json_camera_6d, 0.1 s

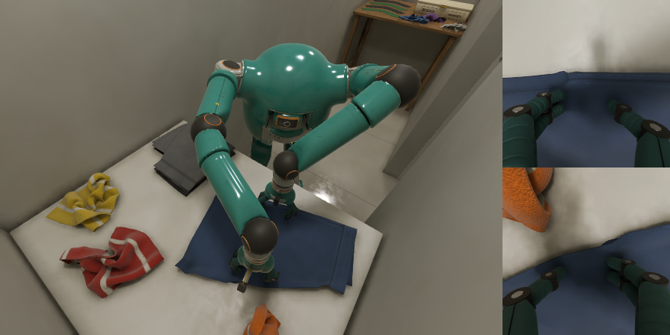R 5 289 633, -5 65 76, -92 -32 21, 60, tips 0 -39 146, 12 38 147, -12 38 147. L 79 145 755, -5 65 76, 92 33 -22, 61, tips 0 39 146, 12 -39 147, -12 -39 147. Base. Camera 1490, 2 -65 -76
{"right": {"position": [0.005, 0.289, 0.633], "rotation": [-0.378, 0.688, -0.620, -0.924, -0.319, 0.210], "gripper": 0.060, "thumb": [0.000, -0.039, 0.146], "index": [0.012, 0.038, 0.147], "middle": [-0.012, 0.038, 0.147]}, "left": {"position": [0.079, 0.145, 0.755], "rotation": [0.388, -0.690, 0.611, 0.920, 0.326, -0.217], "gripper": 0.061, "thumb": [0.000, 0.039, 0.146], "index": [0.012, -0.039, 0.147], "middle": [-0.012, -0.039, 0.147]}, "base": [0.000, 0.000, 0.000]}

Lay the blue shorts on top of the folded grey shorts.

{"right": {"position": [0.005, 0.291, 0.636], "rotation": [-0.378, 0.688, -0.620, -0.924, -0.319, 0.210], "gripper": 0.060, "thumb": [0.000, -0.040, 0.145], "index": [0.012, 0.039, 0.147], "middle": [-0.012, 0.039, 0.147]}, "left": {"position": [0.080, 0.148, 0.758], "rotation": [0.388, -0.690, 0.611, 0.920, 0.325, -0.217], "gripper": 0.061, "thumb": [0.000, 0.040, 0.146], "index": [0.012, -0.039, 0.147], "middle": [-0.012, -0.039, 0.147]}, "base": [0.000, 0.000, 0.000]}
